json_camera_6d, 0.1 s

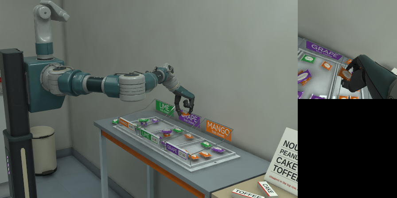R 164 62 1879, 1 96 26, 96 -8 27, 19, tips 15 24 124, 15 71 125, 7 44 67, -10 41 59, -21 41 54. Base. Camera 713, -1 -96 -26
{"arm": {"position": [0.164, 0.062, 1.879], "rotation": [-0.284, -0.249, 0.926, 0.959, -0.082, 0.272], "gripper": 0.019, "thumb": [0.015, 0.024, 0.124], "index": [0.015, 0.071, 0.125], "middle": [0.007, 0.044, 0.067], "ring": [-0.010, 0.041, 0.059], "little": [-0.021, 0.041, 0.054]}, "base": [0.000, 0.000, 0.000]}

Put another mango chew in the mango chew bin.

{"arm": {"position": [0.188, 0.110, 1.835], "rotation": [-0.477, -0.227, 0.849, 0.879, -0.131, 0.458], "gripper": 0.003, "thumb": [0.015, 0.029, 0.123], "index": [0.015, 0.065, 0.124], "middle": [0.007, 0.044, 0.067], "ring": [-0.010, 0.041, 0.059], "little": [-0.021, 0.041, 0.053]}, "base": [0.000, 0.000, 0.000]}
